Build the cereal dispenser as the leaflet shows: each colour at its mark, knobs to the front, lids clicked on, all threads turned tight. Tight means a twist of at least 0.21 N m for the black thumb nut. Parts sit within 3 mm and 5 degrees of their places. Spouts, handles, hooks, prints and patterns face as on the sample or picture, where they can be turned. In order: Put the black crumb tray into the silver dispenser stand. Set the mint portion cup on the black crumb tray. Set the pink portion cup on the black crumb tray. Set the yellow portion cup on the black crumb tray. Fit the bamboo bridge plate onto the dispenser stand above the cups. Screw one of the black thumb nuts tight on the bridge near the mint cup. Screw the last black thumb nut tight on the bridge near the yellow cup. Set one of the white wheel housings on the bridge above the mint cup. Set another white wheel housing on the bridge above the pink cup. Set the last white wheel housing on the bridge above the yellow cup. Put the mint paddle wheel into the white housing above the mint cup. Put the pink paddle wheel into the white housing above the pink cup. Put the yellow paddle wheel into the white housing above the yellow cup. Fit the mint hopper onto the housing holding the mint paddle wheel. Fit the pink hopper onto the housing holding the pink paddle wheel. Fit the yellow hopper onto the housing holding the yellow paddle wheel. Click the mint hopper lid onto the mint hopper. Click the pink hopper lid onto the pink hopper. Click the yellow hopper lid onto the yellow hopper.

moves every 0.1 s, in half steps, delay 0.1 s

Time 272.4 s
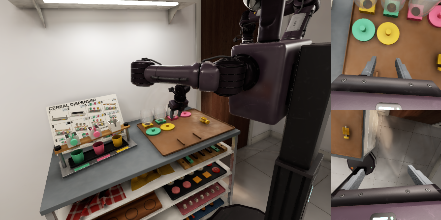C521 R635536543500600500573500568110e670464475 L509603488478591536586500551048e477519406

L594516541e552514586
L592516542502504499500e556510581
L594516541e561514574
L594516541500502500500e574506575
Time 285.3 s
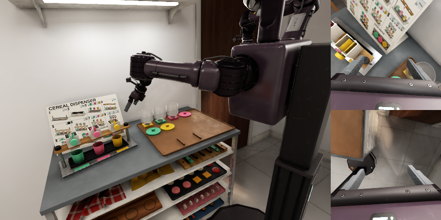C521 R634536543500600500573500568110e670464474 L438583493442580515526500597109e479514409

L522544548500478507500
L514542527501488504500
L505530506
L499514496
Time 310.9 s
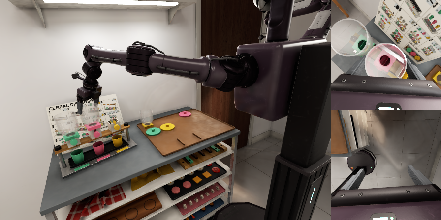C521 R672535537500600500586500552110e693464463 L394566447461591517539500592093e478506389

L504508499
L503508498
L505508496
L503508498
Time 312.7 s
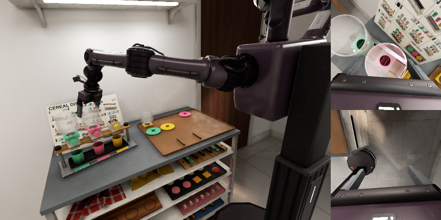C521 R672536537500600500586500552110e693464463 L394570447461591516539500592105e478508389

L503486500
L504472499
L506448498
L510428500500500500504
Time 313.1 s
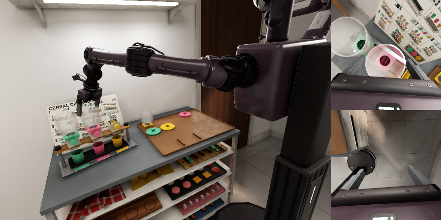C521 R672536537500600500586500552110e693464463 L394567447461591516539500592105e478507389

L526432516
L548450529500502500500
L569480541500504500500
L582506549500504500500
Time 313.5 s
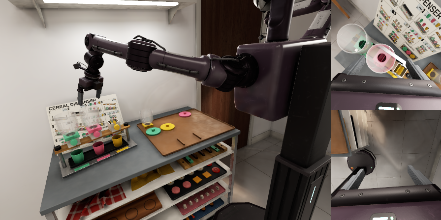C521 R672536537500600500586500552110e693464463 L399554450461591517539500592107e480502390

L586526554500504500500
L584536555500504500500e499504498
L581540557500506500500
L581542560500506500500
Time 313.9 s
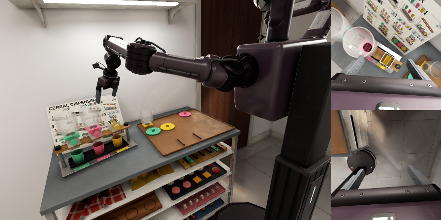C521 R673535537500600500586500552110e693464463 L417559462461590517542501591109e479504386

L574544565502506499500
L568542570502506499500
L563544573500506500500
L556544578500506500500e506490570
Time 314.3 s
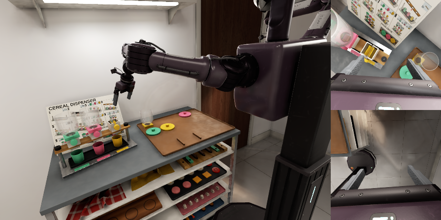C521 R673536537500600500586500552110e693464463 L433568476462590519546500589109e479505392

L550542582502506499500
L545540586502506499500
L539542588500506500500
L535542589500506500500
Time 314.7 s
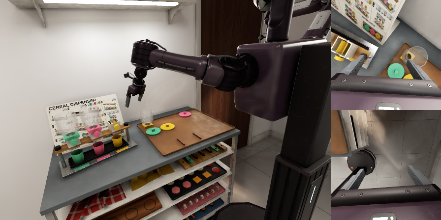C521 R673536537500600500586500552110e693464463 L444578495463591521550500587109e481504408

L533542590
L529544588502504499500
L527548579
L524550567501502502500
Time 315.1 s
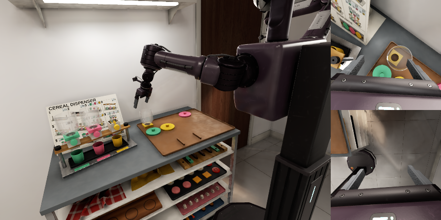C521 R673536537500600500586500552110e693464462 L451588515465591522553500585109e487508428

L516544543501502502500
L507532520
L501516504
hold
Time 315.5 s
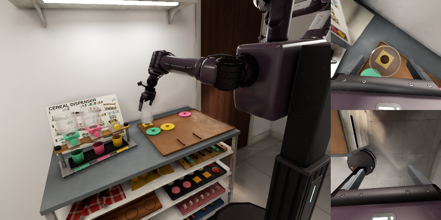C521 R673536537500600500586500552110e693464462 L455598526464591522554500584109e493515440

L499500496
hold
hold
hold
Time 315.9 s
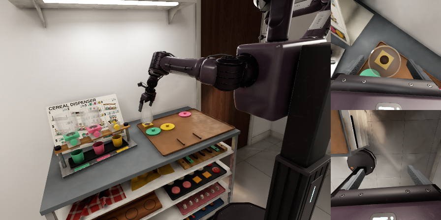C521 R673536537500600500586500552110e693464462 L455599526464591523554500584109e493515440

L499498496
L498498494
L498498494
hold
hold
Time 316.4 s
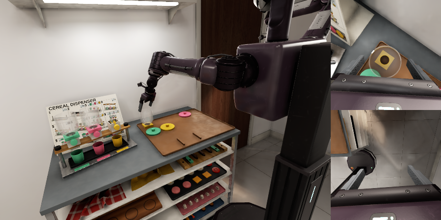C521 R673536537500600500586500552110e693464462 L454599526464591523554500584109e493515440

L500508497
L499520496
L499532496
L498538497
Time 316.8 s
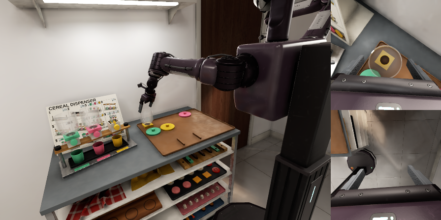C521 R673536537500600500586500552110e693464462 L454601526464591523554500584109e493516440

L500534497
L500524497
L500512497
hold
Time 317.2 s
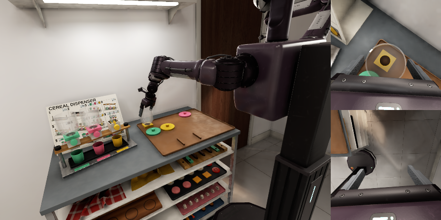C521 R673536537500600500586500552110e693464462 L454609526464591523554500584109e494520441

hold
L499498496500500500479
hold
L500498497
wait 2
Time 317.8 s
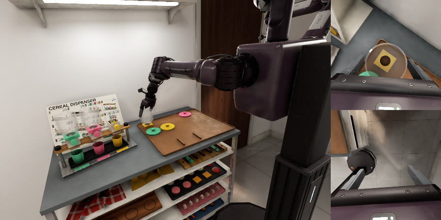C521 R673536537500600500586500552110e693464462 L454609526464591523554500584106e494521441

hold
hold
hold
L502486496
L501470494
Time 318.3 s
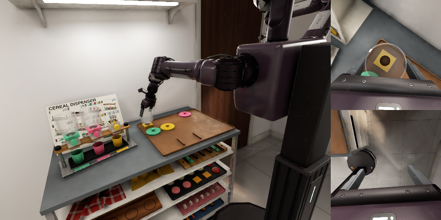C521 R673536537500600500586500552110e693464462 L454609526464591522554500584093e494521441

L497444492
L496424488500498500500e499460491
L488412477500496500500e495452484
L480410462500494500500
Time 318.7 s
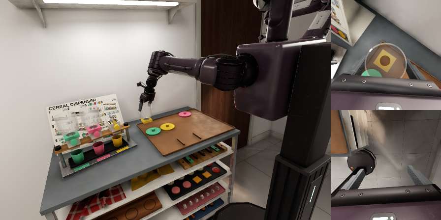C521 R673536537500600500586500552110e693464462 L453596524464591522553500585093e492514438

L471416450500494500500
L465424439500494500500
L460434431500494500500
L456440426500494500500
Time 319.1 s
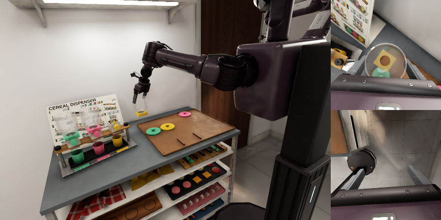C521 R673536537500600500586500552110e693464462 L447578513463590521549500587093e488505428

L454446422500494500500
L454452420500494500500
L453458418500494500500
L452462416500494500500e490490445
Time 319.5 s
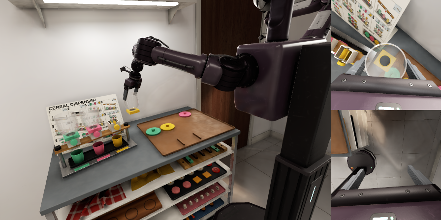C521 R673536537500600500586500552110e693464462 L436567496462590519545500589093e483501414

L452466416500494500500e492492449
L452468416500494500500
L451474415500494500500
L451482415500494500500
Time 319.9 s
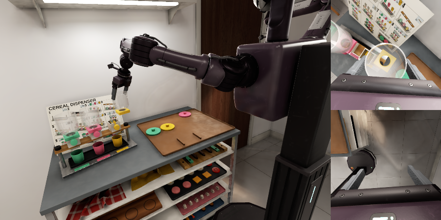C521 R673536537500600500586500552110e693464463 L425560478461591518541500591093e481500400

L458502424
L467520440500498500500
L483526466
L495524486
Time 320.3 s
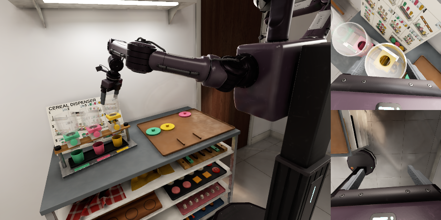C521 R672535537500600500586500552110e693464463 L416562463461591517539499592093e479504389

L500512497
hold
hold
hold
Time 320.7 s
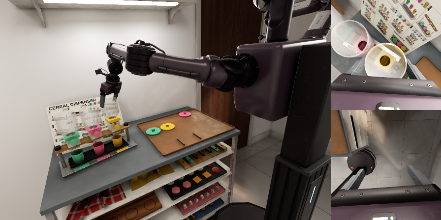C521 R672536537500600500586500552110e693464463 L415565463461591517539500592093e479505388

hold
hold
L504498499
L506496501
hold
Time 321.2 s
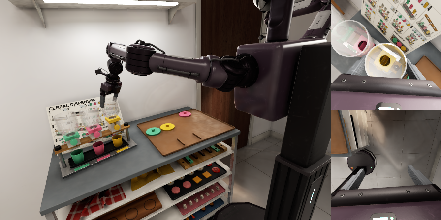C521 R672536537500600500586500552110e693464463 L415565463461591517539500592093e479505387

hold
hold
L502500499
L502502499498500501500
L502504499
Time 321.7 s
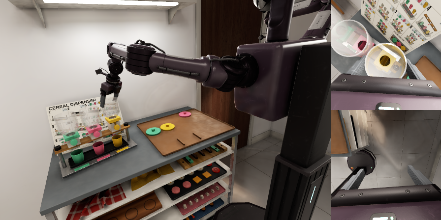C521 R673536537500600500586500552110e693464463 L416565463461591517539500592093e479505388

L502506499
L503508498
L503508498
L503508498
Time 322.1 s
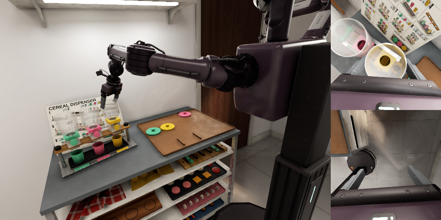C521 R673536537500600500586500552110e693464463 L415567463461591516539501592093e479506388

L503508500
L503508500
L503508498
L503508498
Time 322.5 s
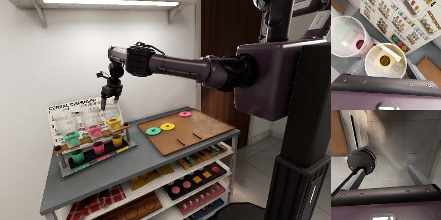C521 R672536537500600500586500552110e693464463 L415569463461591516539501592093e479507388

L503498498
hold
hold
hold
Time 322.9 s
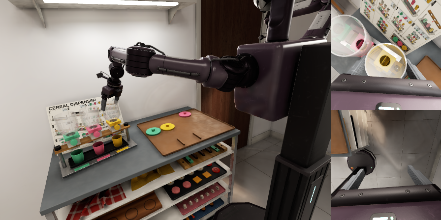C521 R673536537500600500586500552110e693464463 L416570463461591516539500592093e479507388

hold
hold
L502498499500500500512
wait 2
L503498498
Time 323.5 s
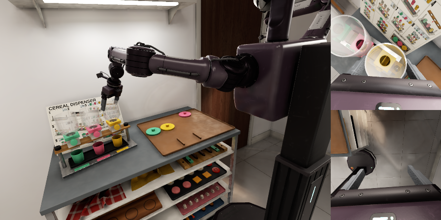C521 R673536537500600500586500552110e693464463 L416570463461591516539500592093e479507388

hold
hold
hold
L502488499
